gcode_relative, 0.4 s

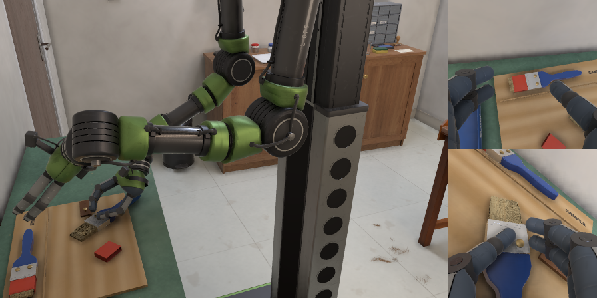R 498 -72 47, 85 29 -43, 49 -72 49, 12, tips 0 -16 146, 12 12 146, -12 14 147. L 607 146 243, 68 -18 -71, -26 -97 0, 61, tips 0 39 146, 12 -39 147, -12 -39 147. Base. Camera 472 885 677, -30 -84 -45, -94 34 -1

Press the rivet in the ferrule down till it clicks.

T1 G91 G1 X-2.5 Y6.4 Z2.7 A10.5 B7.0 C0.5 S12.0
T1 M100 (thumb) 0.0 2.1 -1.3
T2 G91 G1 X0.0 Y0.0 Z0.0 A0.0 B0.0 C0.0 S61.3
